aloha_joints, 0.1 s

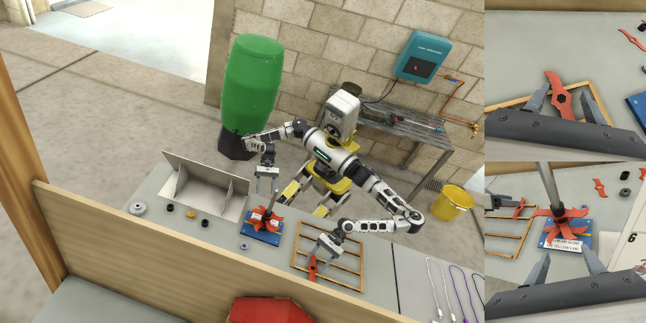R joints 60 31 -46 115 -117 78 12, 478 -21 131, 43 59 -68, 81 -59 0, 60. L joints 114 79 -124 120 -135 51 66, 500 361 55, 73 8 -68, 11 -99 0, 60. Torso joints 253. Base. Camera 1323 533 1169, -56 -50 -66, -76 63 18
[1.981, 1.385, -2.162, 2.102, -2.350, 0.883, 1.149, 0.55, 1.039, 0.538, -0.795, 2.006, -2.034, 1.366, 0.217, 0.55, 0.253, 0.000, 0.000, 0.000]

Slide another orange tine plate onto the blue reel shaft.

[1.932, 1.374, -2.171, 2.093, -2.416, 0.861, 1.209, 0.55, 1.039, 0.538, -0.795, 2.006, -2.034, 1.366, 0.217, 0.55, 0.253, 0.000, 0.000, 0.000]
